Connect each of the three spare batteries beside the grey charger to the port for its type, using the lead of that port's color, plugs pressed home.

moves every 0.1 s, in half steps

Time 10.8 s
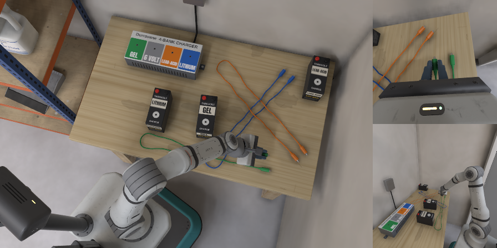C574 R553872328567574500483514402013e457767288

R468466519541518516500
R468474519537518518500
R468478517535518517500
R466480519532520519500
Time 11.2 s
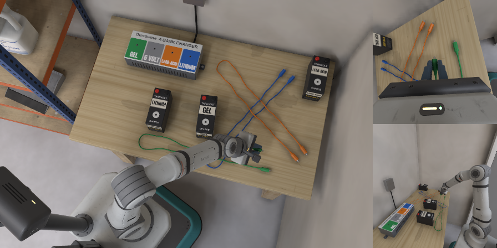C574 R546865332558580514467539414013e450764283

R464480521530522521500
R460478524532524523500
R453476528536528526500
R447474531538532528500
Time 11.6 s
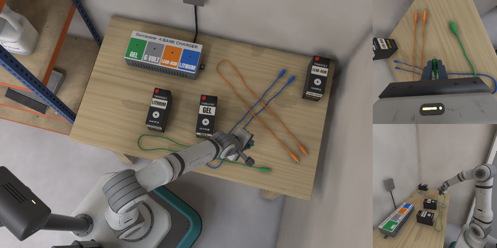C574 R538861337548585524446550432013e445763280

R443472533539536530500
R438472534541536532500
R436470534543538534500
R436470536543538534500
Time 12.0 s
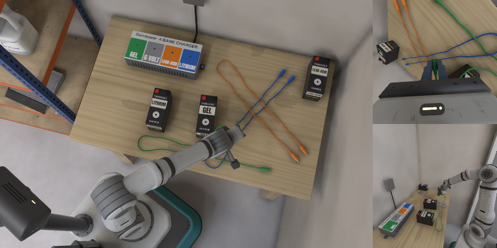C574 R527856342538585536424551459013e438761275

R438470536541538536500
R438472534541534538500
R438474534540532540500
R438476534540532542500
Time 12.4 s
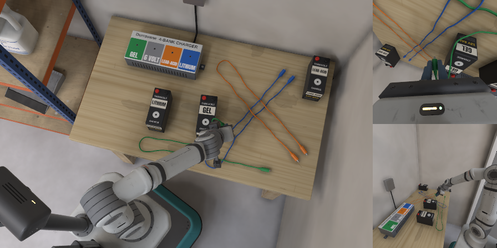C574 R513849350525580554405532496013e432760271

R439480532538530544500
R441488531532524543500
R447496525526518539500
R460512520518510526500
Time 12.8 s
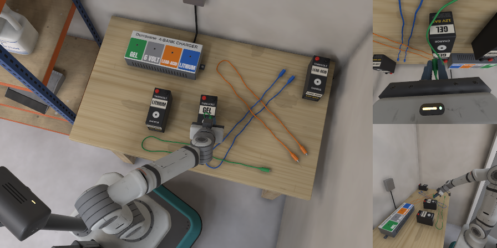C574 R502848356513573567401503516013e429760269

R473524511509504513500
R485522505
R494510501500500502500
hold
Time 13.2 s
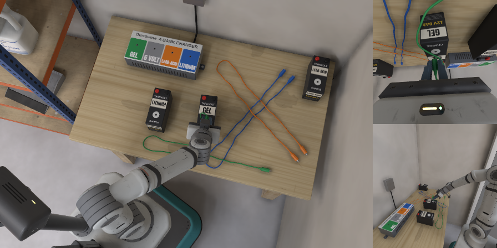C574 R499851357511572568401499516013e429760270

hold
hold
R496510502
R490520501
R492518501
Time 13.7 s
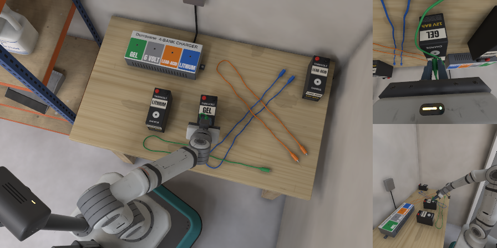C574 R498852357511572568401499516013e430760270

hold
hold
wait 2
R498502502
R498506502
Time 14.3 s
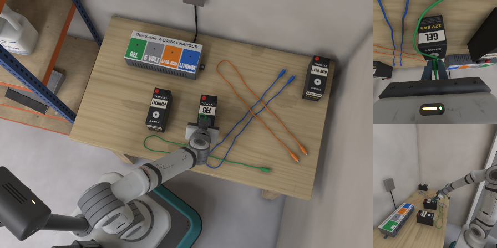C574 R498854357511572568401500516013e430760271

R498510500
R500512498
R500512498
R500516500
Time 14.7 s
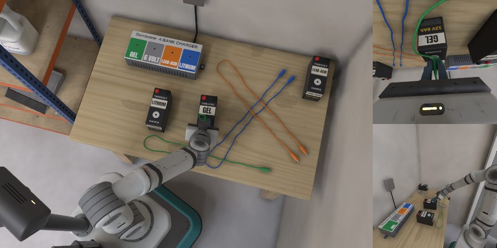C574 R498856357511572569401500516013e431760271

R500518502
R498520502
R498524502
R498524502
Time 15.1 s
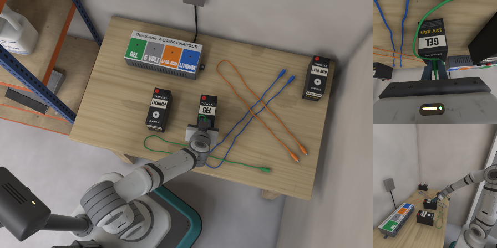C574 R498857357512571569401500517013e432760272

R498524502
R502502502500500500500
R500502502496500502500
hold
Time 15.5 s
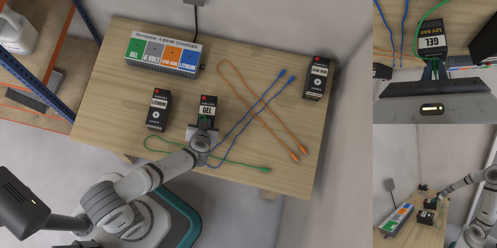C574 R498857357511572569401500517013e432760271

R500502502
hold
hold
R498500502
R498498502
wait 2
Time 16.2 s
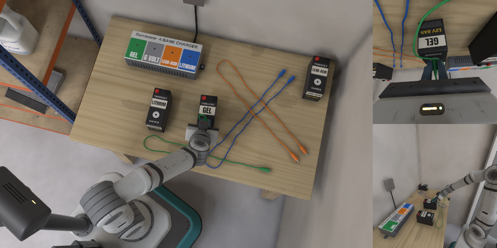C574 R498857357512572568401500517013e431760271

R500500500500500500500
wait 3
R500500500500500500511
hold
hold
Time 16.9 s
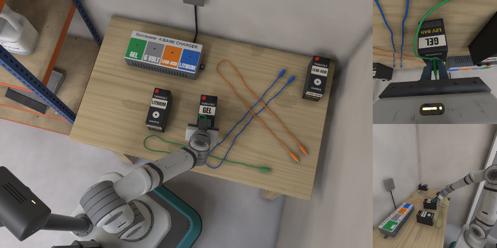C574 R498857357512572568401500517020e432760272

hold
hold
hold
R498478482500498500510
R501458464498498498500
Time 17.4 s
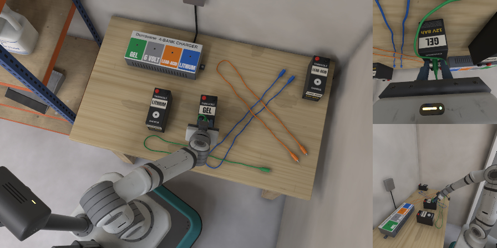C574 R498856356511572568401500516033e430760271

R523444446491498485500
R550448440481500472500
R571462449471498465500
R578478459465498463500
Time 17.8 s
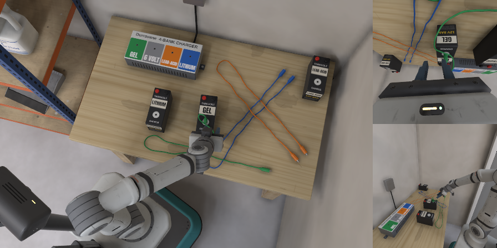C574 R505846345522577560403517515034e423760265

R585492470463496464500
R585498476463494468500
R586504480460492474500
R590510482458492476500
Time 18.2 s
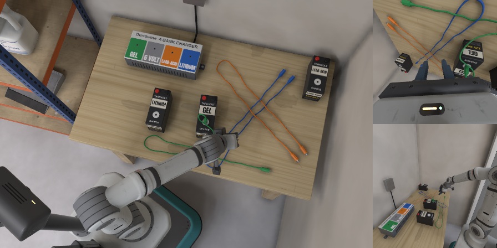C574 R522845340538583540408540503034e429760269

R594518483454490478500
R598522481452490479500
R604528482447488483500
R610532484445488485500
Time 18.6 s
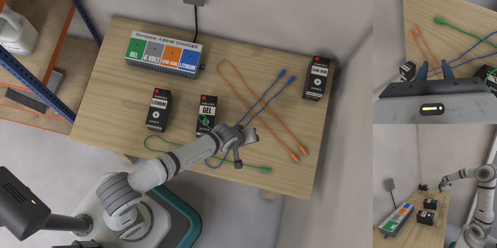C574 R542849336548586515415550482034e443762279

R610538484443486489500
R608542484440486492500
R602546482438488496500
R596548483438490500500
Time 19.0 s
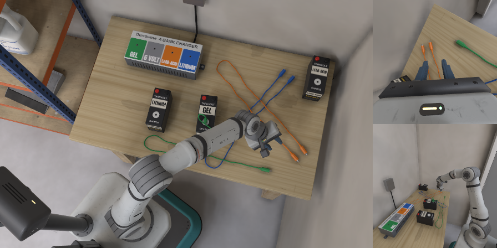C574 R563857333553584485421542456034e463771293

R586552482437492508500
R578554481436494514500
R562556484444498519500
R547556486454500520500
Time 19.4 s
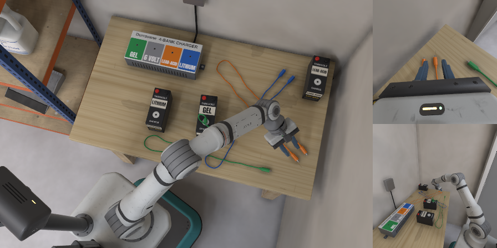C574 R579868330547575453421513441034e482788307

R531550491473500513500
R519544494487500507500
R506526497
hold
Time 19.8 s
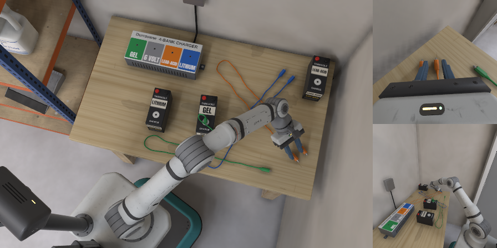C574 R584876328542571443420499440034e490798312

hold
hold
hold
R498502500
R496504496
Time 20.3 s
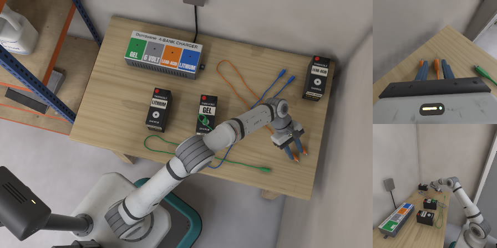C574 R584876328542571444420500440034e490798312

R495506493
R497508494
R498510498
R500512500
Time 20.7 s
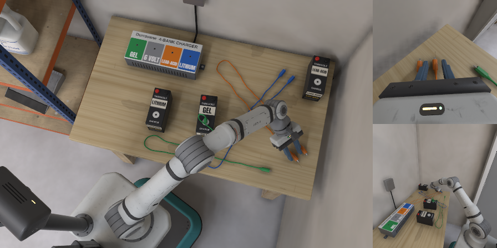C574 R583878327542571444420500440034e490798311

R500512500
R500512500
R500512500
R500512500
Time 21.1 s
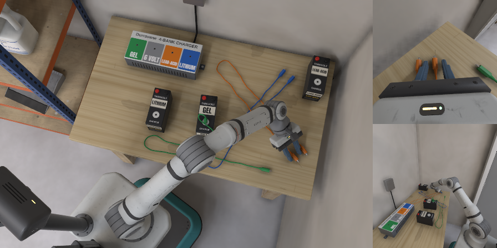C574 R583881327542571444420500440034e490799312

R498512500
R498512498
R500500500
hold
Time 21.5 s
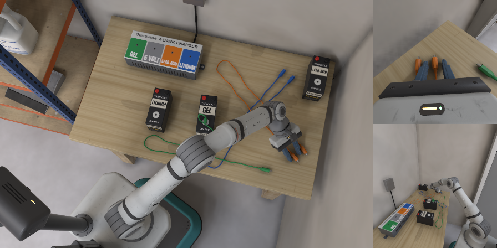C574 R583882327543571444420501440034e491799312

hold
hold
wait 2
R498500498500500500466
hold
